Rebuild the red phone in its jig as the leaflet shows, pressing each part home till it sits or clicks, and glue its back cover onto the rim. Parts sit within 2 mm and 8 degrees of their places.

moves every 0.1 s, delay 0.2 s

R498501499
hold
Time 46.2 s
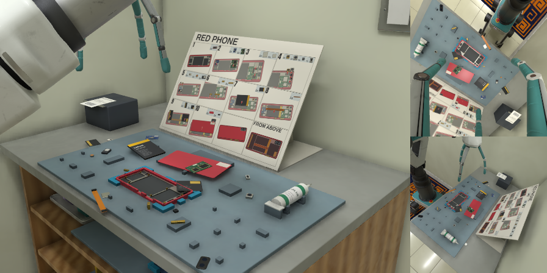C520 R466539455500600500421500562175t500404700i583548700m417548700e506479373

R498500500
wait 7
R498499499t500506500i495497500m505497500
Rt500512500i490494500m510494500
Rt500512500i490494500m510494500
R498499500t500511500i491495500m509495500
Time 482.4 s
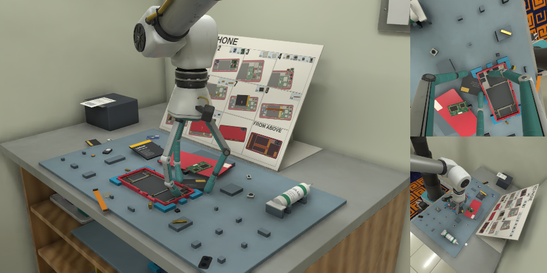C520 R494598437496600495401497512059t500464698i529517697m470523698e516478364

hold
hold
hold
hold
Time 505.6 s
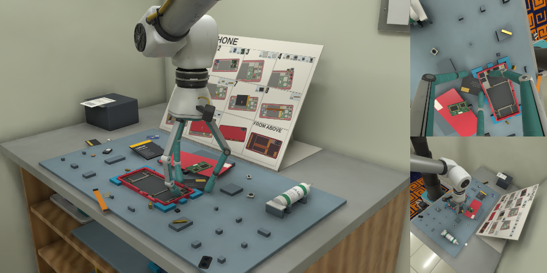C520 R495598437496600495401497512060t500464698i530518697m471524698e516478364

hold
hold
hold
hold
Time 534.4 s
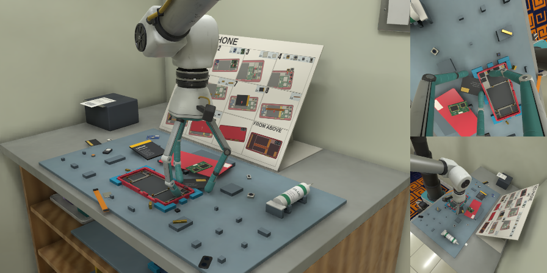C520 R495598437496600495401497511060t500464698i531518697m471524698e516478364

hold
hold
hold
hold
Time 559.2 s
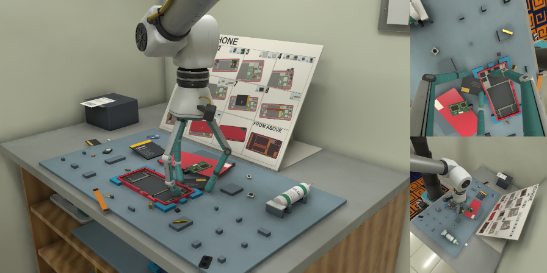C520 R495598437496600495401497511060t500465698i532519698m472524698e516478364

hold
hold
hold
hold
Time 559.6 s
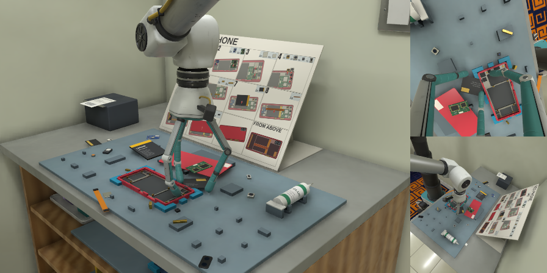C520 R495598437496600495401497511060t500465698i532519698m472524698e516478364

hold
hold
hold
hold
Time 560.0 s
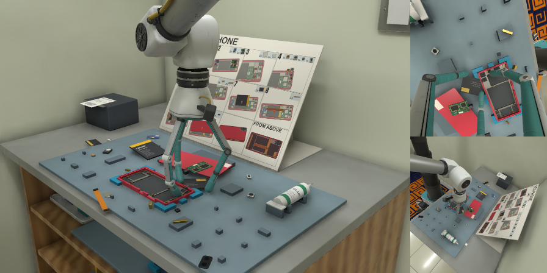C520 R495598437496600495401497511060t500465698i532519698m472524698e516478364

hold
hold
hold
hold
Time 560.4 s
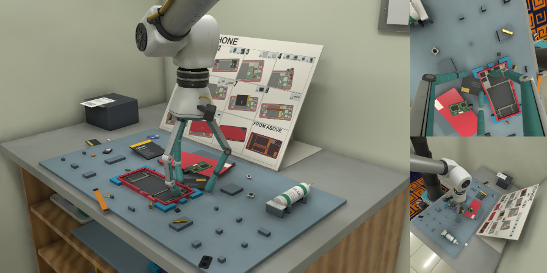C520 R495598437496600495401497511060t500465698i532519698m472524698e516478364

hold
hold
hold
hold
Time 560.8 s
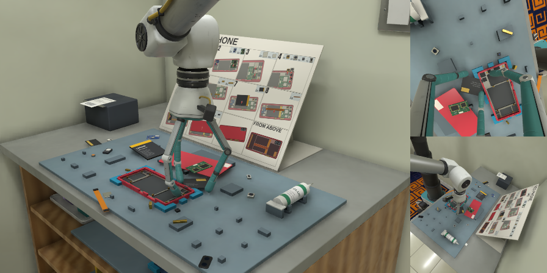C520 R495598437496600495401497511060t500465698i532519698m472524698e516478364

hold
hold
hold
hold
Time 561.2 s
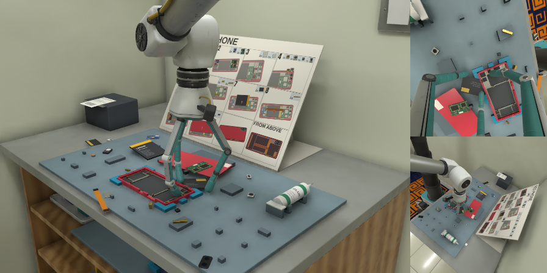C520 R495598437496600495401497511060t500465698i532519698m472524698e516478364

hold
hold
hold
hold
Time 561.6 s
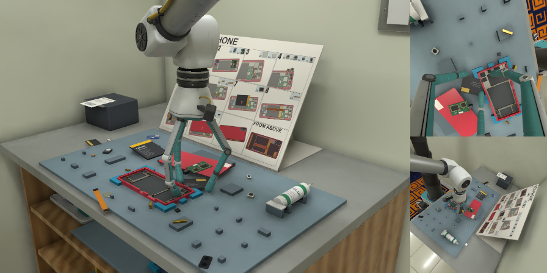C520 R495598437496600495401497511060t500465698i532519698m472524698e516478364

hold
hold
hold
hold
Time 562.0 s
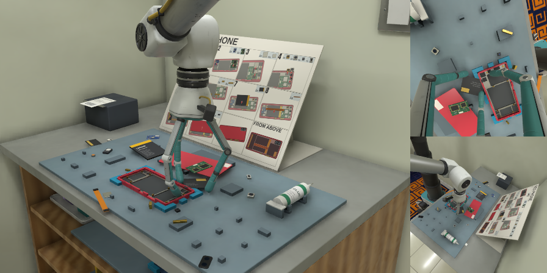C520 R495598437496600495401497511060t500465698i532519698m472524698e516478364

hold
hold
hold
hold
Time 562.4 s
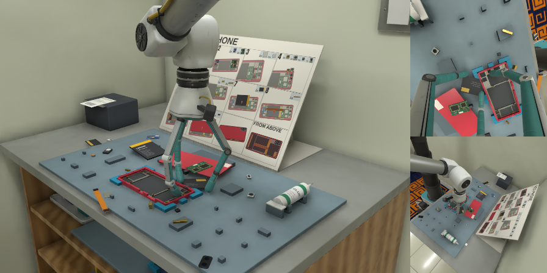C520 R495598437496600495401497511060t500465698i532519698m472524698e516478364

hold
hold
hold
hold
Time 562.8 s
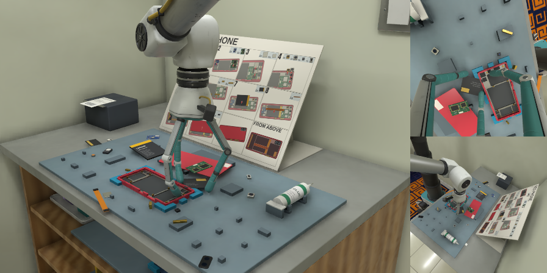C520 R495598437496600495401497511060t500465698i532519698m472524698e516478364

hold
hold
hold
hold
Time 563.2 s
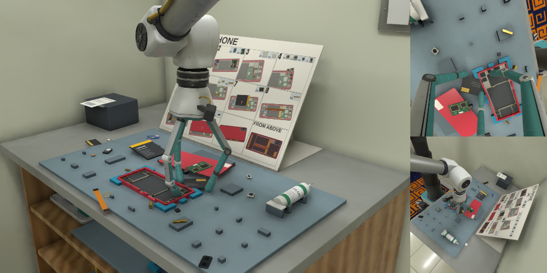C520 R495598437496600495401497511060t500465698i532519698m472524698e516478364

hold
hold
hold
hold
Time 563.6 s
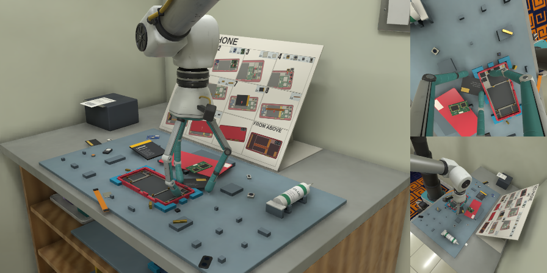C520 R495598437496600495401497511060t500465698i532519698m472524698e516478364

hold
hold
hold
hold
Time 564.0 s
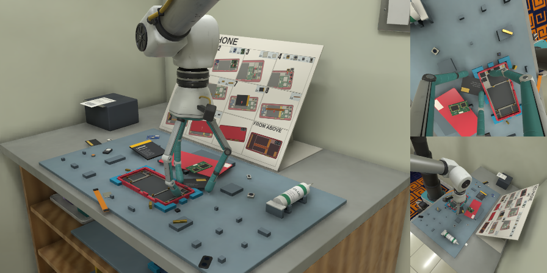C520 R495598437496600495401497511060t500465698i532519698m472524698e516478364

hold
hold
hold
hold
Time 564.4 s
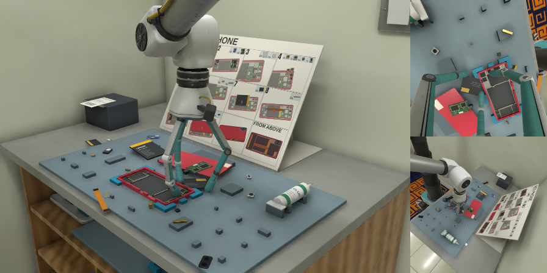C520 R495598437496600495401497511060t500465698i532519698m472524698e516478364

hold
hold
hold
hold
